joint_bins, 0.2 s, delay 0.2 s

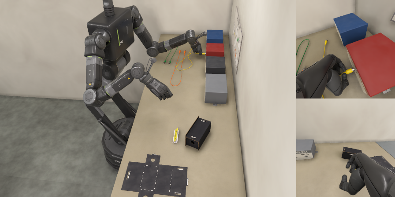R joints 20 46 -6 119 44 -82 55, 467 -289 174, 15 40 -91, 94 -34 0, 12, tips 17 28 106, 18 66 107, 6 44 74, -10 40 66, -22 39 60. L joints 18 13 13 95 -18 -97 95, 466 450 20, 42 -8 -90, 26 -94 21, 0, tips 14 -40 104, 19 -54 109, 7 -45 63, -10 -43 56, -22 -42 50. Torso joints 373. Base. Camera 930 -1379 1112, -36 69 -63, 91 41 -7

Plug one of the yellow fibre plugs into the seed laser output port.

128 128 128 128 128 128 128 31 128 128 128 128 128 128 128 128 128 128 128 128 128 128 128 128 127 127 128 127 128 128 0 128 128 128 128 128 128 128 128 128 128 128 128 128 128 128 128 128 128 128
